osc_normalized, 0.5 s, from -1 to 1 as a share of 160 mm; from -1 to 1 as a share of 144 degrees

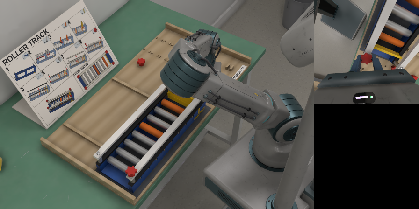R 393 -18 942, 1 0 -100, 78 63 0, 31. Base. Camera -304 790 2088, 50 -42 -76, -68 -73 -4

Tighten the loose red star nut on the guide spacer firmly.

[0.002, 0.000, 0.000, 0.000, -0.003, -0.004, 0.25, 0.000, 0.000, 0.000]
